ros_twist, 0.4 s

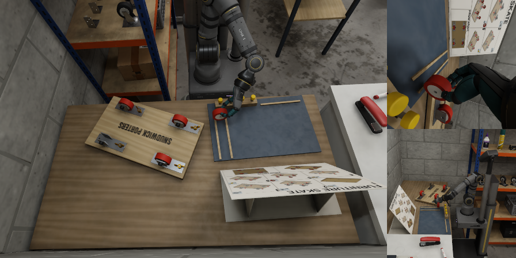R 371 53 92, 5 -70 -71, 100 7 0, 19, tips 13 23 104, 20 55 105, 6 54 105. Base. Camera 842 -33 890, -44 -4 -90, 1 100 -5

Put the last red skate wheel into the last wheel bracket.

twist: {linear: {x: 0.096, y: -0.191, z: 0.138}, angular: {x: 0.14, y: -0.01, z: -0.15}}
gripper: {position: 0.004}
thumb: {thumb_x: 0.000, thumb_y: 0.000, thumb_z: 0.000}
index: {index_x: 0.000, index_y: 0.000, index_z: 0.000}
middle: {middle_x: 0.000, middle_y: 0.000, middle_z: 0.000}
cmd_vel: {linear: {x: 0.000, y: 0.000}, angular: {z: 0.000}}
